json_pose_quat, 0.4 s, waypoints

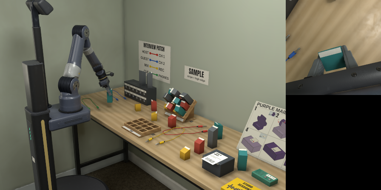R 447 116 123, 31 -24 -92, -62 -79 0, 40. Base. Camera -781 -1901 884, 58 75 -31, 79 -61 -1
{"arm": {"position": [0.447, 0.116, 0.123], "rotation": [0.065, 0.925, -0.321, 0.192], "gripper": 0.040}, "base": [0.000, 0.000, 0.000]}

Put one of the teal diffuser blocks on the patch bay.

{"arm": {"position": [0.588, 0.148, 0.195], "rotation": [0.035, 0.961, -0.180, 0.205], "gripper": 0.029}}
